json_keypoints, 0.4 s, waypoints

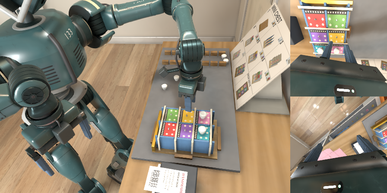R 373 -195 258, 0 0 -100, 0 100 0, 110. L 488 194 141, 1 -1 -100, -23 97 -1, 37. Base. Camera 749 -303 706, -50 54 -68, 79 60 -11
{"right": {"points": [373.2, -195.2, 377.6, 373.1, -260.1, 257.5, 373.2, -130.1, 257.7]}, "left": {"points": [486.8, 194.3, 261.2, 481.9, 221.6, 141.0, 495.0, 165.7, 141.5]}, "base": [0.0, 0.0, 0.000]}

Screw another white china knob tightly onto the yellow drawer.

{"right": {"points": [373.6, -194.8, 377.4, 373.5, -259.8, 257.4, 373.6, -129.8, 257.5]}, "left": {"points": [406.1, 248.2, 260.3, 382.3, 262.0, 140.0, 432.1, 233.5, 140.6]}, "base": [-0.4, 0.3, 0.000]}
